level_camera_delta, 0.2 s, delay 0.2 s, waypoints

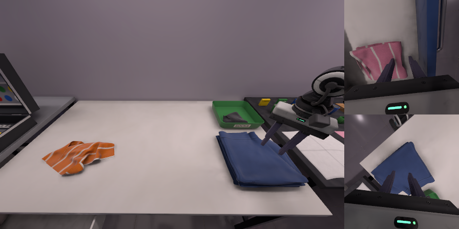R 382 372 256, 0 100 0, -71 0 71, 46. L -623 657 -118, 1 100 7, -1 7 -100, 50. Base. Head 0 40. Camera 1374, 0 64 77, 100 0 0

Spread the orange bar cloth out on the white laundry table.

R500500500500500500500 L500460503501500500500 B500500500 E501500
